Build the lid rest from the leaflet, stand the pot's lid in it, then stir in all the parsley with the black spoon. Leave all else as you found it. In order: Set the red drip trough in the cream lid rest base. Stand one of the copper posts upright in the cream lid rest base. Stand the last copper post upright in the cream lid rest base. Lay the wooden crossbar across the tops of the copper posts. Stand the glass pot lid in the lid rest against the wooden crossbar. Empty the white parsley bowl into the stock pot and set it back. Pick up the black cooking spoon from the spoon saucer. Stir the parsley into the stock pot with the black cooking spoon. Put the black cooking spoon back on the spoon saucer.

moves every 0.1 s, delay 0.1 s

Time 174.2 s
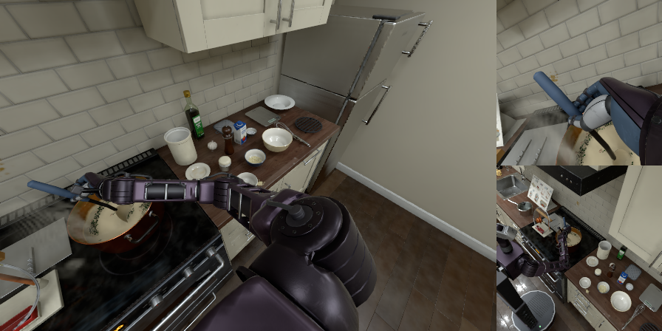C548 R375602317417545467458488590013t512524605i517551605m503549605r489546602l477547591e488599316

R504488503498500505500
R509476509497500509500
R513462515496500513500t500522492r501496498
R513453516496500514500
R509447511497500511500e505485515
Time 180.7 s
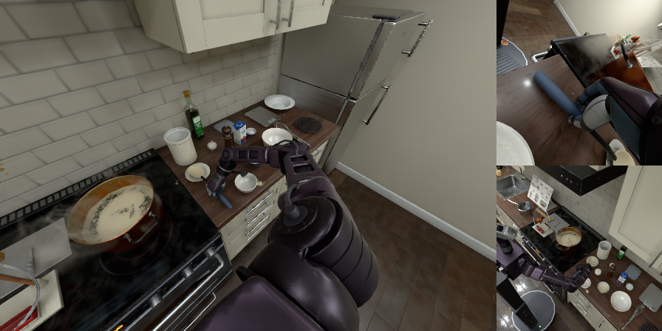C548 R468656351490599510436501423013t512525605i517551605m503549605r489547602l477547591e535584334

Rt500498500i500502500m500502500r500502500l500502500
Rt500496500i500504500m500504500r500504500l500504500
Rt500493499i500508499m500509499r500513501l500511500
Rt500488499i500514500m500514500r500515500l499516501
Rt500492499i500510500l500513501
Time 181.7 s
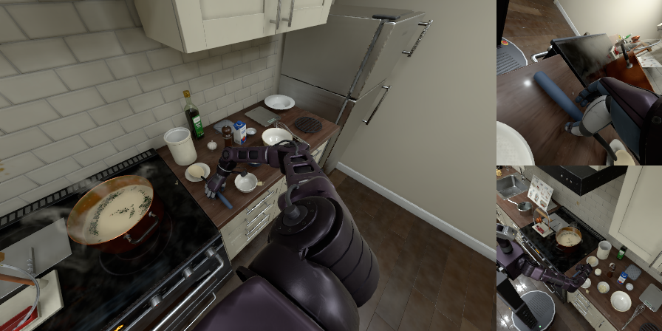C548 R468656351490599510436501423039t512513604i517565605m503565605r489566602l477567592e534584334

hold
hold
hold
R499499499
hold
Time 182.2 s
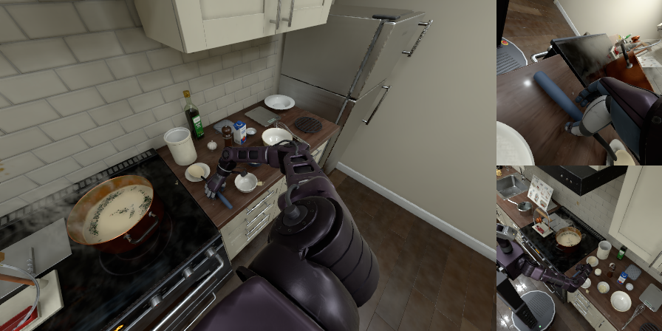C548 R468656351490599510436501423039t512513605i517565605m503565605r489566602l477567591e534584334

hold
hold
hold
hold
hold
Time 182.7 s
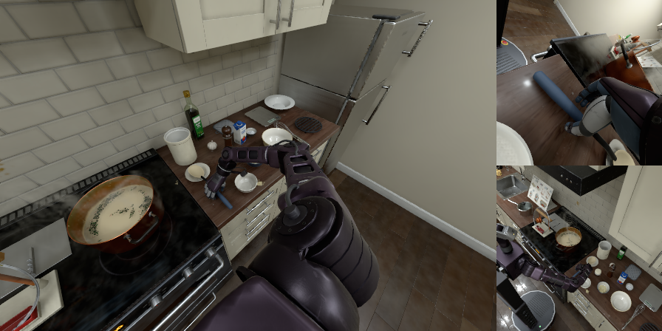C548 R468656351490599510436501423039t512513605i517565605m503565605r489566602l477567591e534584334

hold
hold
hold
hold
hold
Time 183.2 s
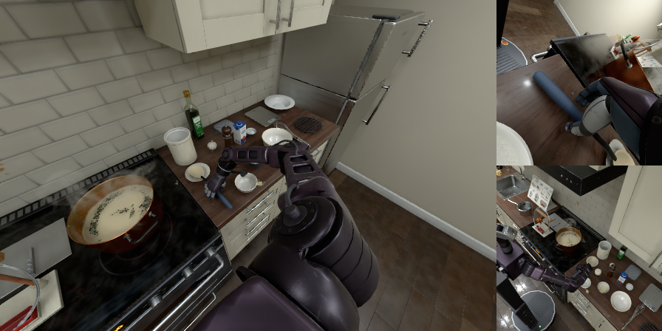C548 R468656351490599510436501423039t512513605i517565605m503565605r489566602l477567591e534584334

hold
hold
hold
hold
R500487499
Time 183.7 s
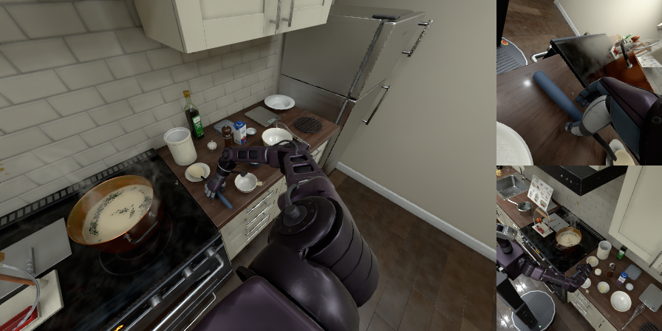C548 R468656351490599510436501423039t512513605i517565605m503565605r489566602l477567591e534584334

R500474498
R503460495
R507454490
R514454483
R519458478
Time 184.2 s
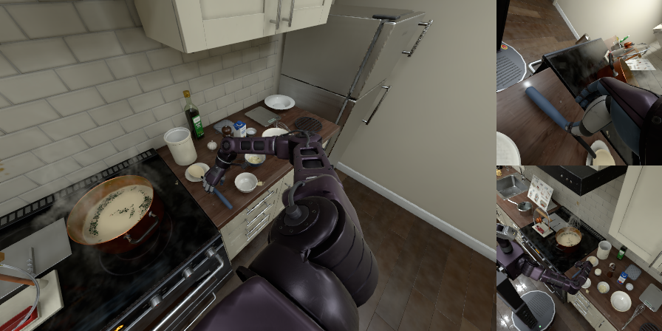C548 R470640349490599510436501423039t512513605i517565605m503565605r489566602l477567591e541577335

R520465477
R518471479
R514479483
R510485488
R505492493
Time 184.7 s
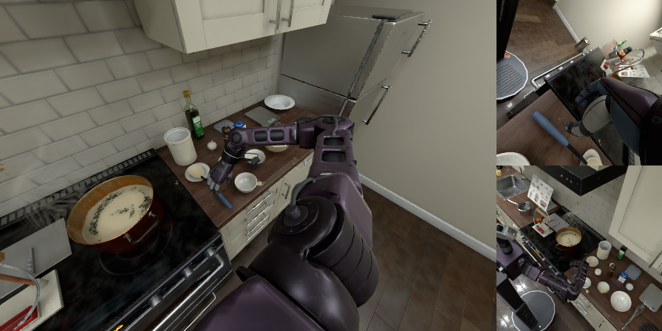C548 R478625340490599511436502423039t512513605i517565605m503565605r489566602l477567591e554564334

hold
hold
hold
hold
R499500499
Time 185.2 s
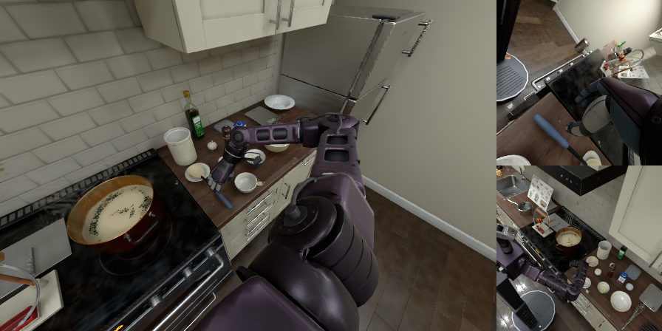C548 R479624338490599510436501423039t512513605i517565605m503565605r489566602l477567591e556562333

hold
hold
hold
hold
hold
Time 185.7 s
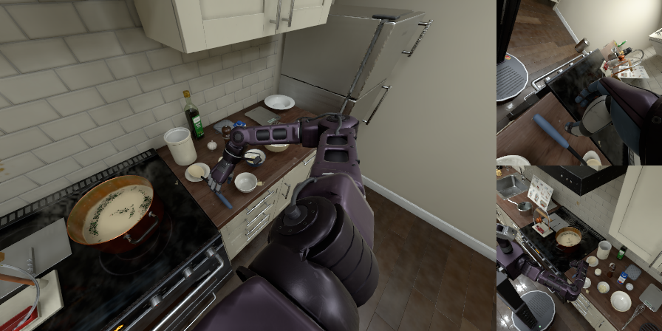C548 R479624339490599510436501423039t512513605i517565605m503565605r489566602l477567591e556562333

hold
hold
hold
hold
hold
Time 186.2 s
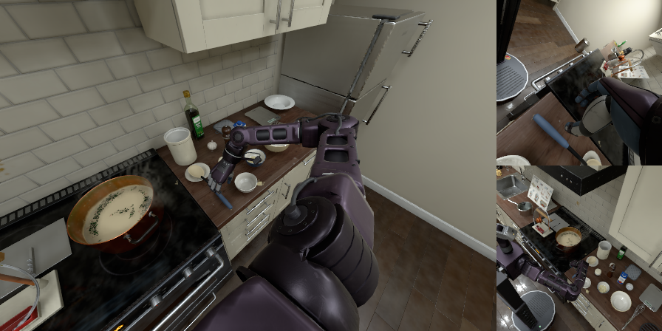C548 R479624338490599510436501423039t512513605i517565605m503565605r489566602l477567591e556562333

hold
hold
hold
hold
hold
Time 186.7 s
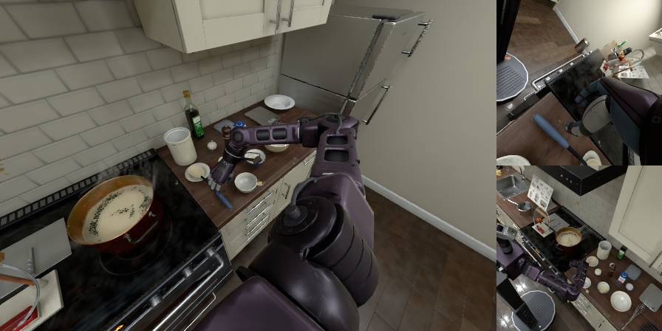C548 R479624338490599510436501423039t512513605i517565605m503565605r489566602l477567591e556562333

hold
hold
hold
hold
hold
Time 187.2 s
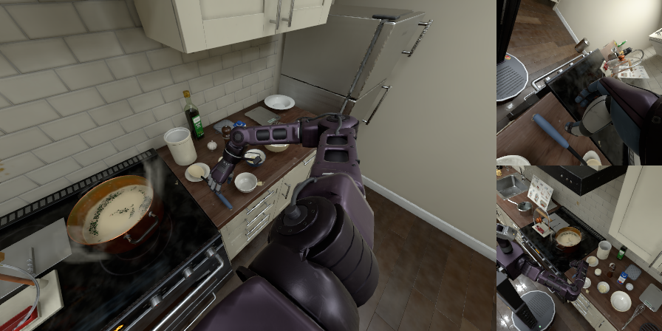C548 R479624338490599510436501423039t512513605i517565605m503565605r489566602l477567591e556562333

hold
hold
hold
hold
hold
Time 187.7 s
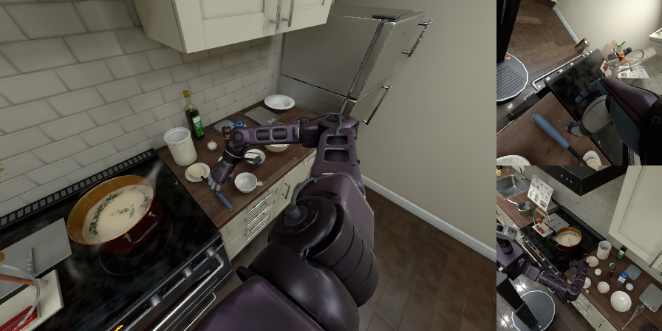C548 R479624338490599510436501423039t512513605i517565605m503565605r489566602l477567591e556562333

hold
hold
hold
hold
hold
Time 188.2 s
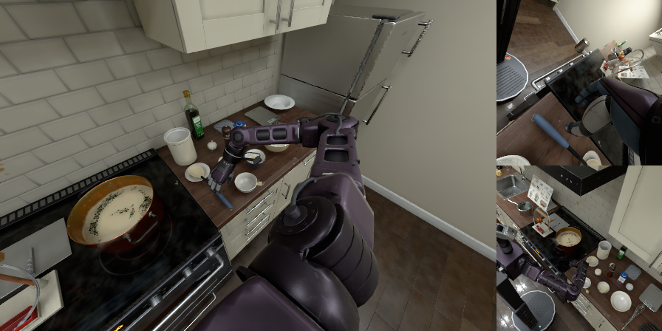C548 R479624338490599510436501423039t512513605i517565605m503565605r489566602l477567591e556562333

hold
hold
hold
hold
hold
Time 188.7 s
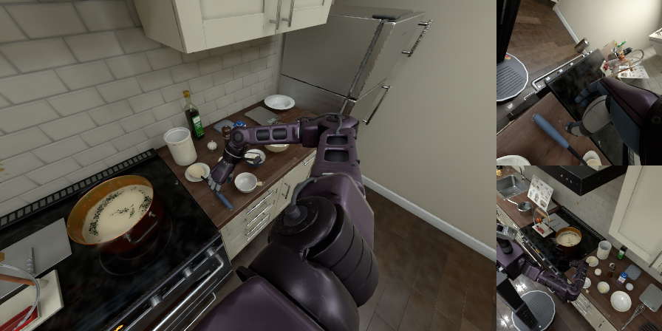C548 R479624338490599510436501423039t512513605i517565605m503565605r489566602l477567591e556562333

done
